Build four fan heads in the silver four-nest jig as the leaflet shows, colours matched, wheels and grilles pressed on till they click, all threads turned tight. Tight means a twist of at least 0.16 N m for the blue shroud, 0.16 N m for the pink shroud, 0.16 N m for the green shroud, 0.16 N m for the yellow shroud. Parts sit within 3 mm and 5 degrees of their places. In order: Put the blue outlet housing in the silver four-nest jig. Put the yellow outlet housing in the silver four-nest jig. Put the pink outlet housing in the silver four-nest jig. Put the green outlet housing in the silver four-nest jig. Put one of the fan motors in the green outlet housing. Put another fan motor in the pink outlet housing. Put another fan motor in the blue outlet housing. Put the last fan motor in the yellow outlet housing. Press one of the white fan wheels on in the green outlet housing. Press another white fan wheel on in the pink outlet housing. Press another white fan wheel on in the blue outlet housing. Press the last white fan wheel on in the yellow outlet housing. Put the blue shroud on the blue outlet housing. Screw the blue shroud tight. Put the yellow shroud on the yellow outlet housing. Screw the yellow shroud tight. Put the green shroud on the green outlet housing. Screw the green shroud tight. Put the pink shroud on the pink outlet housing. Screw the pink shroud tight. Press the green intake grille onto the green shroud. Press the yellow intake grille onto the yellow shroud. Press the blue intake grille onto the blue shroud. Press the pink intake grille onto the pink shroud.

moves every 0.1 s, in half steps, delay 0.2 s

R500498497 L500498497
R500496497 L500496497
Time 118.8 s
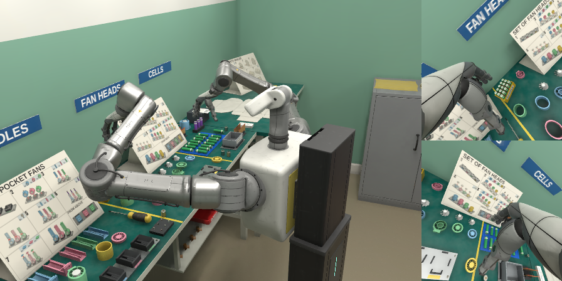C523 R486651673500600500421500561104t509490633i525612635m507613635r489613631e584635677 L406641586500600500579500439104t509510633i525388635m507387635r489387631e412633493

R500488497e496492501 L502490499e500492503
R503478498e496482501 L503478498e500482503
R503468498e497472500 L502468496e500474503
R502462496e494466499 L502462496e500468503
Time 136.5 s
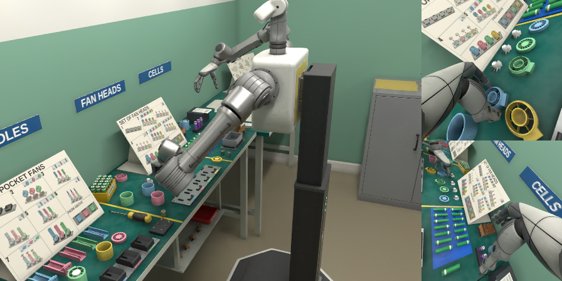C523 R488643773500600500408500462104t509490633i525612635m506613635r489613631e586562759 L436711627500600500559500419034t513484634i516416636m506453581r489456571e465647520

Lt500498500i501505500m500500499
Lt500491499i501511498m500500497r500500497
Lt501483498i502516497m500500496
L500492497t501483497i502517496r500500497
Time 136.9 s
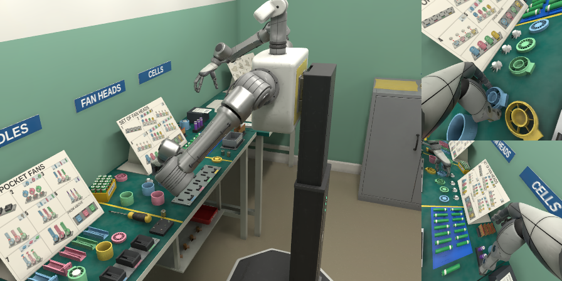C523 R488643773500600500408500462104t509490633i525612635m506613635r489613631e586562759 L436711628500600500559500419033t513485634i516417636m506453580r489456571e465647520

L500472497500502500500t501482497i502518497m500500497r500500497
L498448494500506500500t501482497m500500497r500500497e471460492
L492428486500510500500t501482497m500500497r500500497
L496426468500514500500t501482497m500500497r500499497
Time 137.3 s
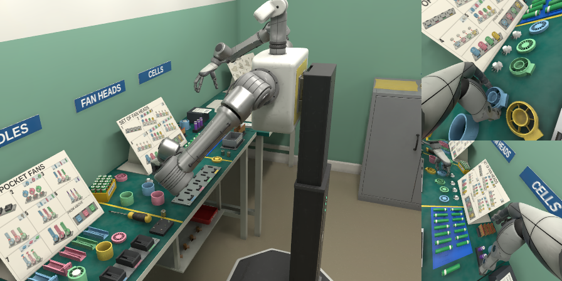C523 R488643773500600500408500462104t509490633i525612635m506613635r489613631e586562759 L436709627500600500559500419030t513483634i517419635m507453576r489456568e464646520

L514444443499518498500t501482497m500500497r500499497
L535466425500518497500t501482497m500500497r500499497
L552486420502518499500t501482497m500500497r500499497
L564498423500518500500t501482497m500499497
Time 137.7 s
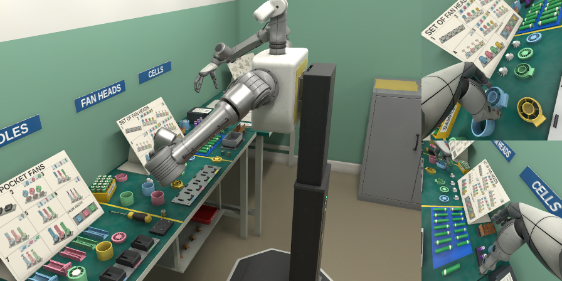C523 R488643773500600500408500462104t509490633i525612635m506613635r489613631e586562759 L437695621499600500550500414030t513482634i517419636m507453572r489455563e459633511

L572506429499516498500t501482497r500499499
L571516435499516498500t502482497
L570524441500518497500t502482497
L561530451500516497500t502482497
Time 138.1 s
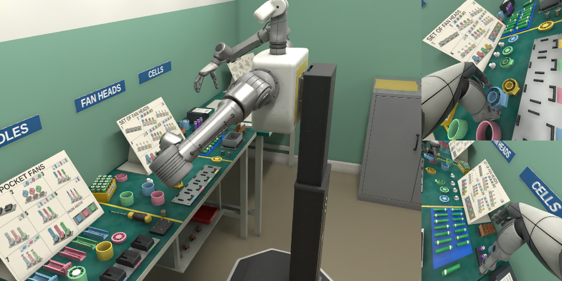C523 R489643773500600500408500462104t509490633i525612635m506613635r489613631e586562759 L450694605499600500539500408031t513482634i517419636m507452568r489454561e467625495

L542536465500510500500t502482497
L524532482500506500500t502482497
L510516493t502482497
Lt502482497
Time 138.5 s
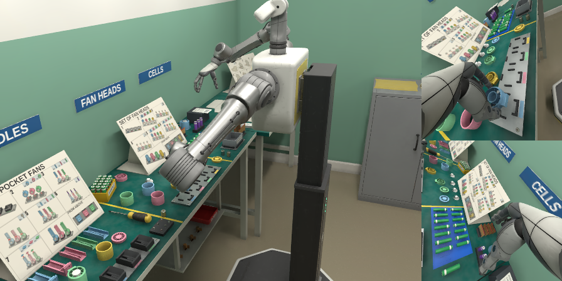C523 R489643773500600500408500462104t509490633i525612635m506613635r489613631e586562759 L462700594500600500529500404031t513482634i517419636m507452568r489454560e476624486

Lt502482497
Lt502482497
L500504497t502482497
L499512498t502482497
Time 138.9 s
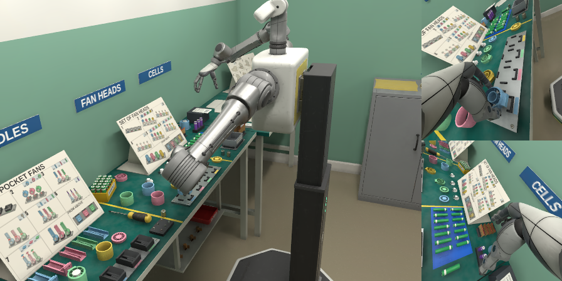C523 R488643773500600500408500462104t509490633i525612635m506613635r489613631e586562759 L463702594500600500527500404031t513482634i517419636m507452568r489454560e477625486

L499518498500498500500
L499518498e496506505
L500514497e496504505
L500510497
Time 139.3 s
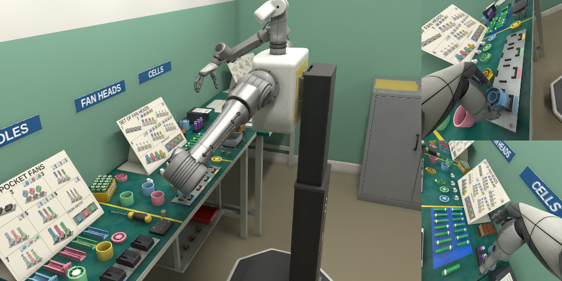C523 R488643773500600500408500462104t509490633i525612635m506613635r489613631e586562759 L463705594500600500528500404031t513482634i517419636m507452568r489454560e477626486

L502510499
L502508499
L502506499
hold
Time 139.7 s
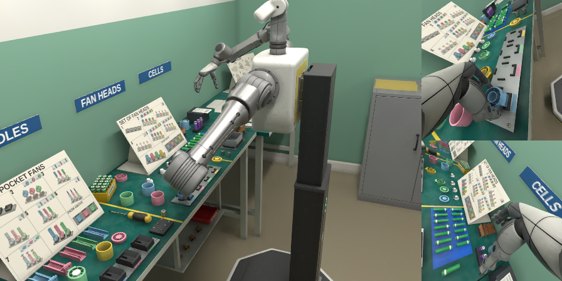C523 R488643773500600500408500462104t509490633i525612635m506613635r489613631e586562759 L463708594500600500528500404031t513482634i517419636m507452568r489454560e477627487

hold
Lt502486498i501514497
Lt500495499i500505499
Lt500501500i500499500
L500500497
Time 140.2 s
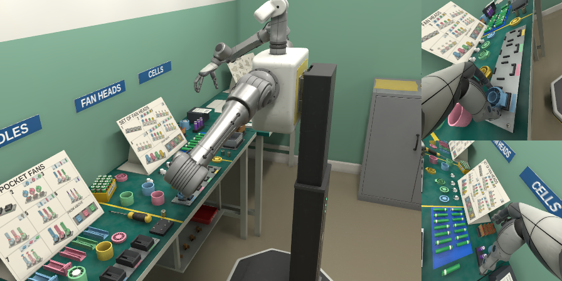C523 R488643773500600500408500462104t509490633i525612635m506613635r489613631e586562759 L463709594500600500528500404031t513482634i516419636m507452568r489454560e478628487

Li500499500
Lt500501500i500499500
Lt500502500i500497500
Lt499506500i500492500m500501503r500501503
Li500490500m500501506r500501506
Lt500502500i500490500m500500506r500501506
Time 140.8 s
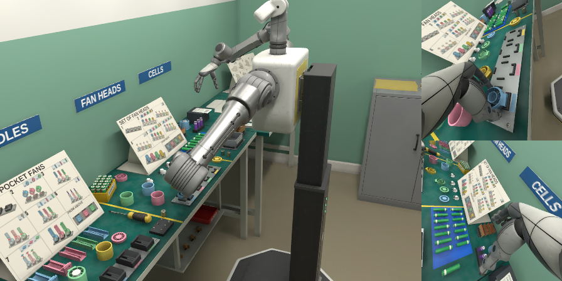C523 R488643773500600500408500462104t509490633i525612635m506613635r489613631e586562759 L463709594500600500528500404035t513485634i516417635m507452568r489454560e478628487

Lm500500507r500501506
L502498499m500500506r500502505
L502494499
L502480499i500502500m500500502
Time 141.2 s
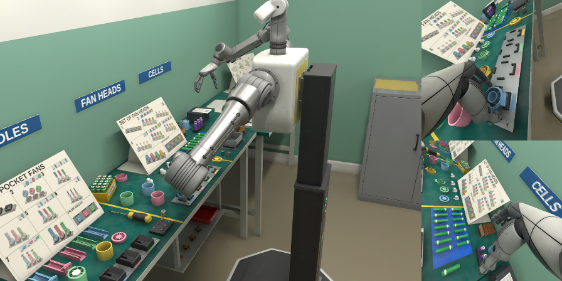C523 R488643773500600500408500462104t509490633i525612635m506613635r489613631e586562759 L462709593500600500528500404044t512489634i516406635m507453575r489455567e478628487

L500462500500502500500i500504500m500500501r500500501
L492448516500512500500
L484442538500524500500
L472456562500532500500i500501500
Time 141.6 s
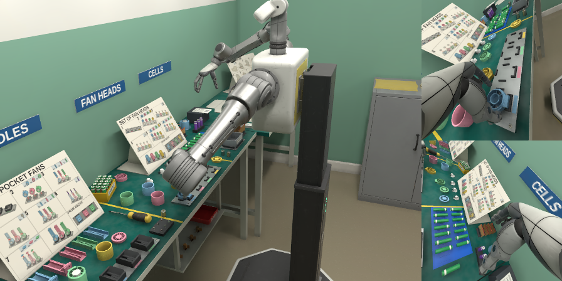C523 R488643773500600500408500462104t509490633i525612635m506613635r489613631e586562759 L462703594500600500527500404042t512489634i516408635m507453580r489457571e474623488

L464478578500536500500
L461494583499536498500
L464502581502534499500
L474512561502526499500
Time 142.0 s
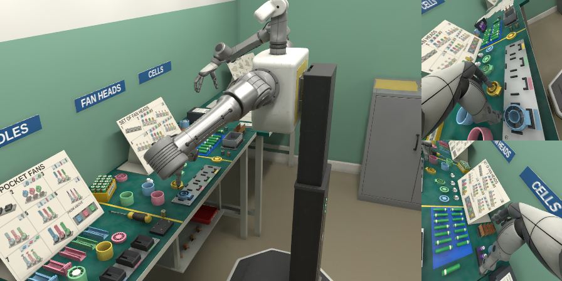C523 R488643773500600500408500462104t509490633i525612635m506613635r489613631e586562759 L457696606500600500506500400042t512489634i516409635m507453580r489457571e461617498

L484520538500518500500
L492514516
hold
hold
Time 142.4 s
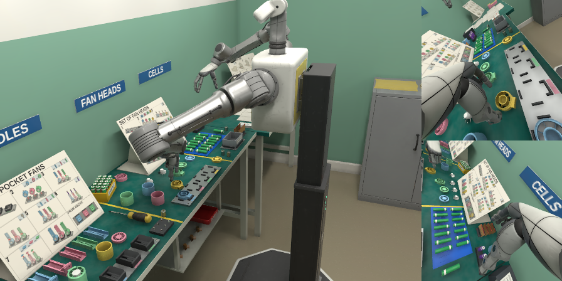C523 R488643773500600500408500462104t509490633i525612635m506613635r489613631e586562759 L450700621500600499485499401042t512489634i516409635m507453580r489457571e447613516

hold
L510524500
L518548501
L514552499
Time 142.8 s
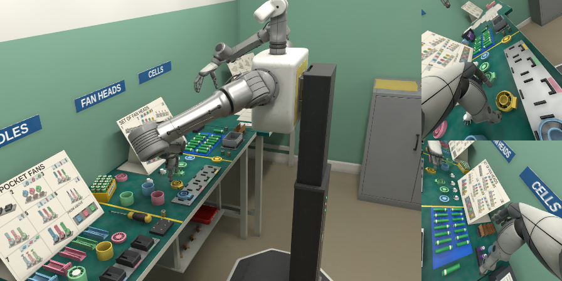C523 R488643773500600500408500462104t509490633i525612635m506613635r489613631e586562759 L450700621500600500485500401042t512489634i516409635m507453580r489457571e448615516

L508546497
L505528496
hold
hold
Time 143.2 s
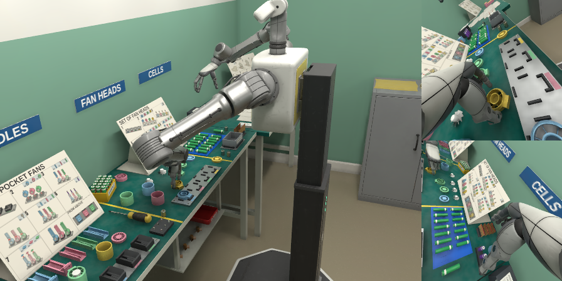C523 R488643773500600500408500462104t509490633i525612635m506613635r489613631e586562759 L453710621500600499485499401042t512489634i516409635m507453580r489457571e450622518

hold
Lt500499500i500504500
Lt501497500i500505500
Li500505500
Lt500497500i500505500
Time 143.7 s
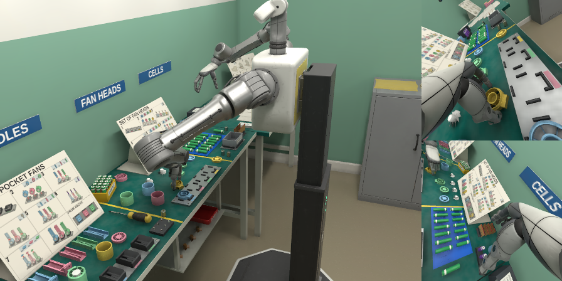C523 R488643773500600500408500462104t509490633i525612635m506613635r489613631e586562759 L453711621500600500485500401041t512489634i516410635m507453580r489457571e451623518

Lt500497500i500505500
Li500505500
Li500505500
Lt500498500i500505500
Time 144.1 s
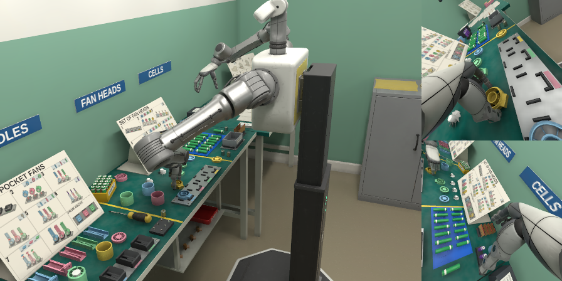C523 R488643773500600500408500462104t509490633i525612635m506613635r489613631e586562759 L453711621500600500485500401036t513485634i516413635m507453580r489457571e451623518

Li500505500
Lt500498500i500505500
Lt501497500i501505500
Li501505500
Lt500502500
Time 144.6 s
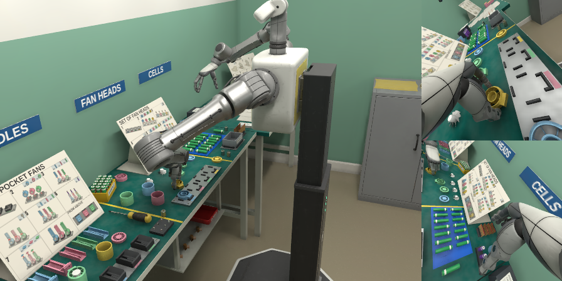C523 R488643773500600500408500462104t509490633i525612635m506613635r489613631e586562759 L453711621500600500485500401033t513483634i515415636m507453580r489457571e451623518

Lt500496499i501507499r500500499
Lt500489498i501513498m500500497r500500497
Lt501483498i502518497
L500490497t501484498m500500497r500500497
L500470497500498500500t501484498i502519497m500500497r500500497
